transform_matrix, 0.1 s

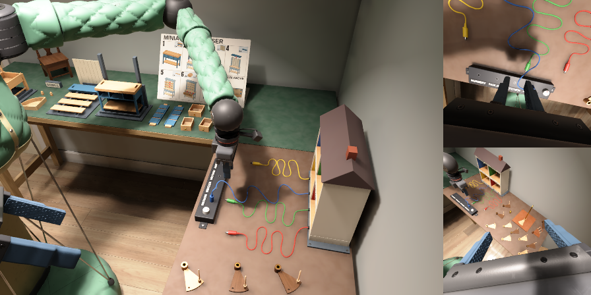R 619 -331 1249, 67 35 -65, 68 -65 34, 110. L 742 198 895, 2 3 -100, -2 -100 -3, 30. Base. Camera 873 -541 1595, -16 76 -63, 98 19 -1
right matrix: 0.307 0.675 0.671 0.619 0.669 -0.654 0.352 -0.331 0.677 0.341 -0.653 1.249; gripper: 0.110
left matrix: 1.000 -0.023 0.017 0.742 -0.024 -0.999 0.031 0.198 0.016 -0.031 -0.999 0.895; gripper: 0.030
base: 0.000 0.000 0.000

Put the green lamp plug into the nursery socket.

left matrix: 0.989 -0.045 -0.143 0.756 -0.041 -0.999 0.027 0.206 -0.144 -0.021 -0.989 0.889
